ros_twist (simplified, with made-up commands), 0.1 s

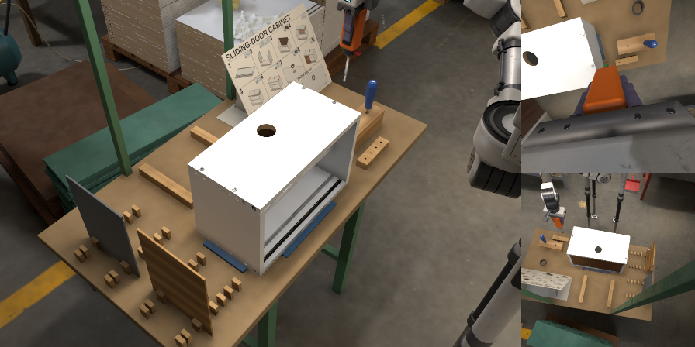R 697 -199 453, 2 0 -100, 1 -100 0, 42. Base. Camera 176 815 1114, 43 -54 -72, -78 -63 1

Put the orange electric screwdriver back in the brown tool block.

twist: {linear: {x: 0.000, y: -0.225, z: -0.049}, angular: {x: -0.04, y: -0.04, z: -0.07}}
gripper: {position: 0.032}
cmd_vel: {linear: {x: 0.000, y: 0.000}, angular: {z: 0.00}}
